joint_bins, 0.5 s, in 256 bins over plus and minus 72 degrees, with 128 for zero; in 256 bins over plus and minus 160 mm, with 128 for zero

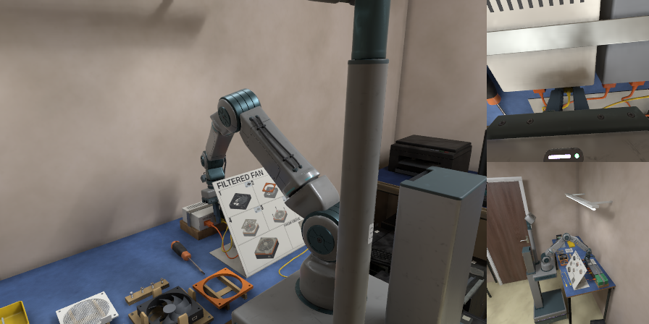R joints -6 45 -20 91 16 56 -19, 586 -75 66, -15 0 -99, -1 -100 0, 15. Torso joints 558. Base. Camera -327 590 612, 73 -62 -28, -66 -75 -3

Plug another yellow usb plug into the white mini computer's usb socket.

128 128 128 127 128 127 128 0 128 128 128 128
